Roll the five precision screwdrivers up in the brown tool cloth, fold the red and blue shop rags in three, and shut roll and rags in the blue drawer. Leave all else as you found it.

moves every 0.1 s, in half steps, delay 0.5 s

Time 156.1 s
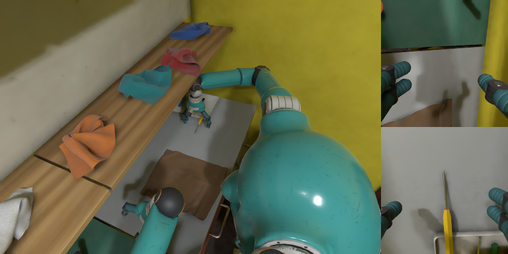C545 R492698453500600500409500541100t500441646i512558647m488558647e565646466 L444677321445582513426445538079t500549645i512453647m488452647e455640242

R505500509t500509494i500489490m500489491
R501500504t500509491i500489495m500490496
Rt500511488i500490499m500491499
Rt500511490i500495500m500494500
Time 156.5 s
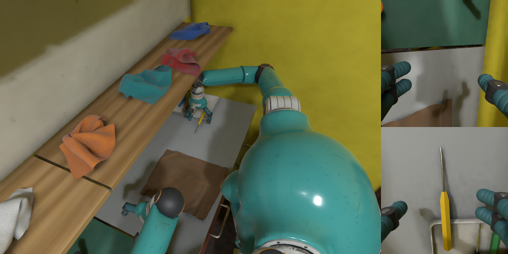C545 R494699460500600500408500539077t500448645i512543644m488542644e569644466 L444677321445582513426445538079t500549645i512453647m488452647e455640242

Rt500509493i500495500m500495500
Rt500506497
Rt500505499i500498500
Rt500506500
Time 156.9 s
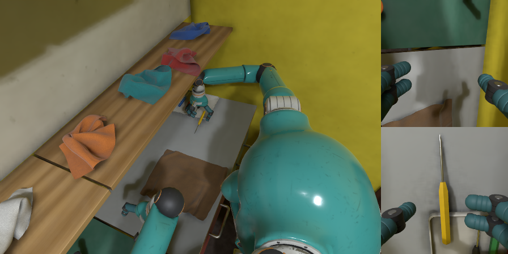C545 R495699462500600500408500539051t500460640i512528631m488528631e570643466 L444677321445582513426445538079t500549645i512453647m488452647e455640242

R500502500i500499499m500499499
R500506500i500499500m500500499
R500512500t500502499i500498499m500498499
R500516500t500504498i500496499m500496499
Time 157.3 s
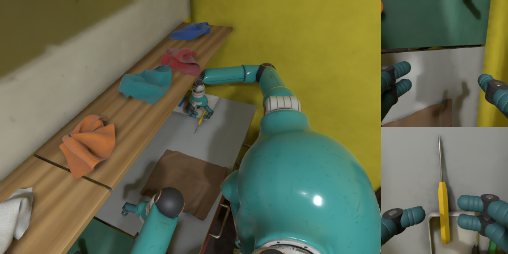C545 R495699462500600500408500539032t500472629i512521631m488521631e570643466 L444677321445582513426445538079t500549645i512453647m488452647e455640242

R500520498t500501500i500501500m500501500
R500522498t500500501i500502501m500502501
R500522500
R500522500
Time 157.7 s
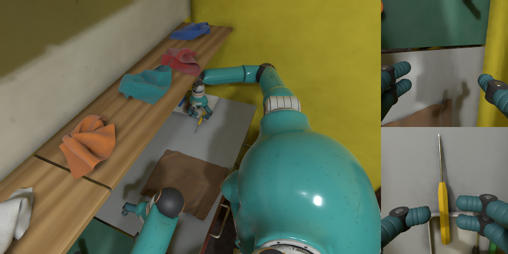C545 R495699462500600500408500539025t500477629i512520630m488520630e570643466 L444677321445582513426445538079t500549645i512453647m488452647e455640242

R500522500
R500518500
R498510500
R500504500
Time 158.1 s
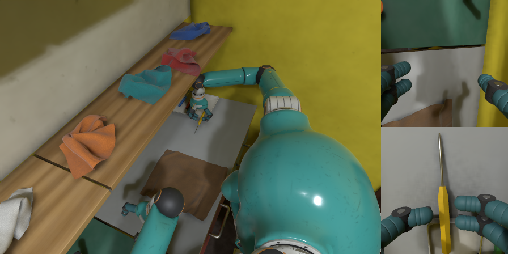C545 R495703462500600500408500539023t500479629i512519630m488519630e570645466 L444677321445582513426445538079t500549645i512453647m488452647e455640242

R500502500
hold
hold
Rt500505500i500496500m500496500
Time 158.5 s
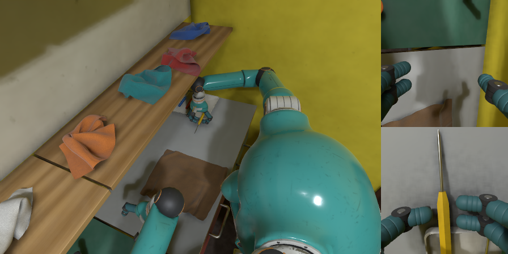C545 R495708462500600500408500539024t500479629i512520631m488520631e570648465 L444677321445582513426445538079t500549645i512453647m488452647e455640242

Ri500495500m500495500
Rt500505500i500495500m500495500
Rt500503500i500495500m500495500
Rt500503500i500495500m500495500
Rt500498500i500499500m500495500
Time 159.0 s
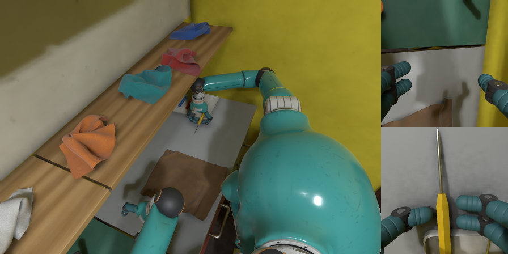C545 R495709462500600500408500539024t500479629i512520631m488520631e570648465 L444677321445582513426445538079t500549645i512453647m488452647e455640242

Rt500499499i500499499m500499499
Rt500502498i500498498
Rt500504498i500497499m500499499
hold
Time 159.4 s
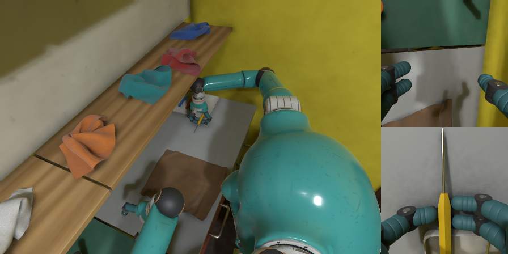C545 R495709462500600500408500539013t500484629i512515631m488515631e570648465 L444677321445582513426445538079t500549645i512453647m488452647e455640242

Rm500498499
Rm500497499
hold
R500498500t500503499i500497499
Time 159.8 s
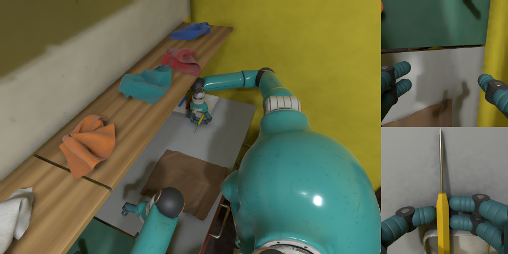C545 R495709462500600500408500539012t500483629i512513630m488512630e570648465 L444677321445582513426445538079t500549645i512453647m488452647e455640242

R500494500
R500486500
R500482500
R500482500
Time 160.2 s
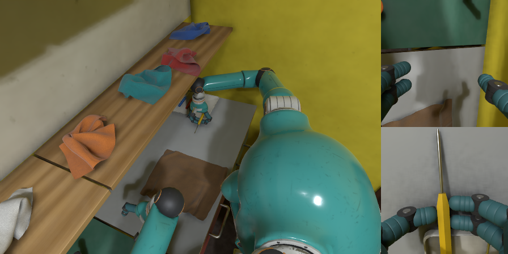C545 R495709462500600500408500539011t500485629i512513631m488512630e570648465 L444677321445582513426445538079t500549645i512453647m488452647e455640242

R500482500
R500482500
R500482500
R500484500
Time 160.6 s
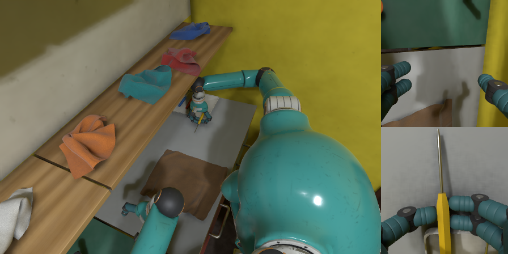C545 R495707462500600500408500539011t500485629i512512631m488512630e570647465 L444677321445582513426445538079t500549645i512453647m488452647e455640242

R500490500
hold
R500500500
hold
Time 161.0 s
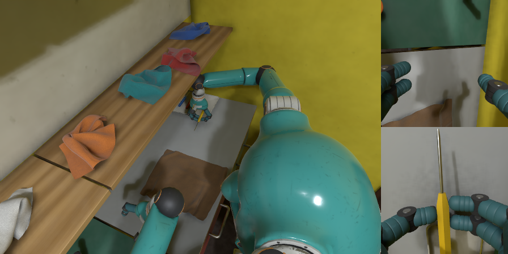C545 R495703462500600500408500539011t500485629i512512631m488512630e570645466 L444677321445582513426445538079t500549645i512453647m488452647e455640242

R499500496
R491500470498500500500
R485500443496500501500
R481500430496502501500
R481502428496502501500
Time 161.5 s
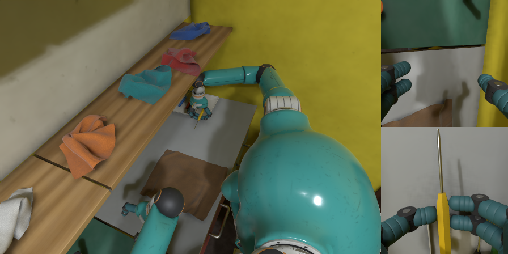C545 R495701462500600500408500539011t500485629i512512631m488512630e570644466 L444677321445582513426445538079t500549645i512453647m488452647e455640242

R479502426496502501500
R479500428496502501500
R481500428496502501500
R481502428495502503500
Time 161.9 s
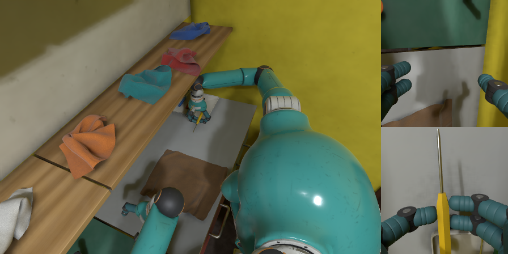C545 R493701454499600498408500539011t500485629i512512631m488512630e568646466 L443677321445583513426445538079t500549645i512453647m488452647e455640242

R481502428495502503500
R480500434496500501500
R486500459
R496500485498500500500
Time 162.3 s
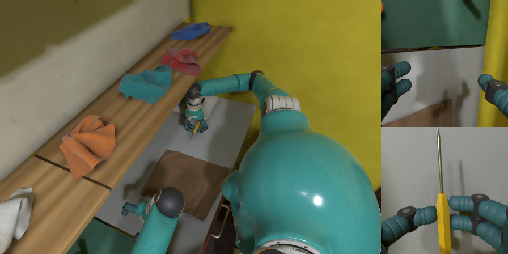C545 R488701439498600496409500541011t500485629i512512631m488512630e561651465 L444677321445582513426445538079t500549645i512453647m488452647e455640242

hold
hold
R496500487e490496500
R491500470e478492500
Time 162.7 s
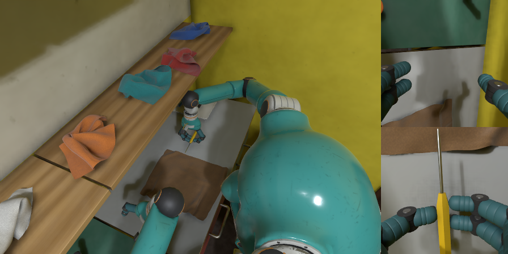C545 R484701424497600493409500541011t500485629i512512631m488512630e552657462 L444677321445582513426445538079t500549645i512453647m488452647e455640242

R487500455e464502494
R484500445e456514487
R483502439e450506486
R483502439e448502486
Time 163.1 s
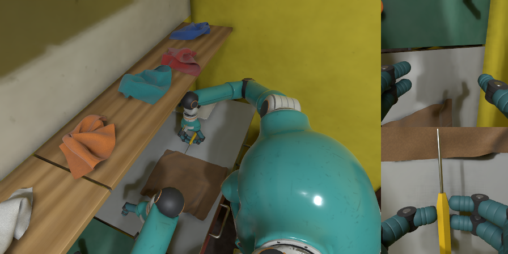C545 R484702423497600493409500542011t500485629i512512631m488512630e551658462 L444677321445582513426445538079t500549645i512453647m488452647e455640242

R483502439e449512480
R483502439e447510479
R483498439e445498479
R485502439e447502475
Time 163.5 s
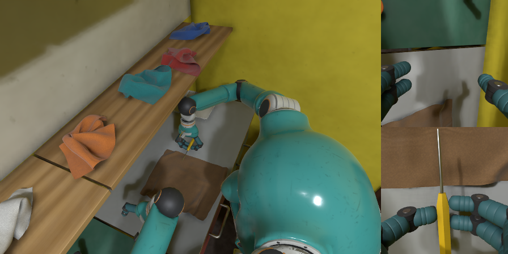C545 R481702413497600493409500541011t500485629i512512631m488512630e544658460 L444677321445583513426445538079t500549645i512453647m488452647e455640242

R483502439e445496475
R483504441e448496473
R482512445
R485522451498500500500
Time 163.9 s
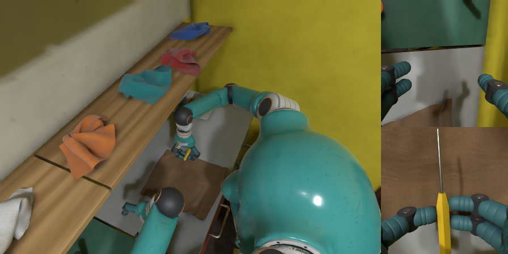C545 R478702400497600493409500541011t500485629i512512631m488512630e532660456 L443677321445582513426445538079t500549645i512453647m488452647e455640242

R493528470
R498526489
R500516500
hold
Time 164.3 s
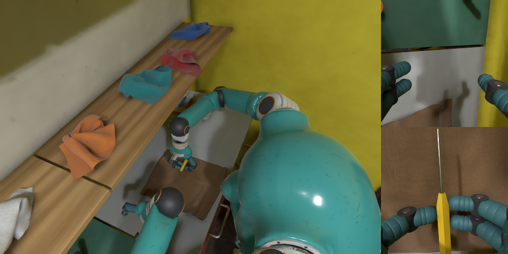C545 R474703387497600493409500541011t500485629i512512631m488512630e520659451 L443677321445582513426445538079t500549645i512453647m488452647e455640242

R500500500
hold
Rt500502499m500498499
Rt500501500i500499500m500499500
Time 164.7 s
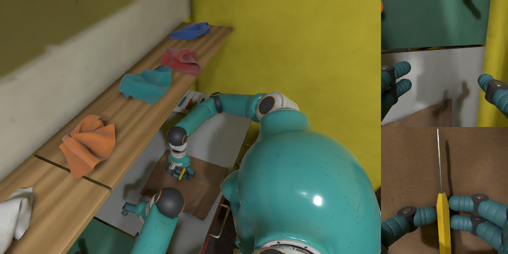C545 R473708381497600493409500541011t500485629i512512631m488512630e516663446 L444677321445583513426445538079t500549645i512453647m488452647e455640242

Rt500499500i500501500m500501500
Rt500498500i500502500m500502500
Rt500497500i500504500m500504500
Rt500495500i500505500m500505500
Rt500497500i500505500m500505500
Rt500499500i500503500
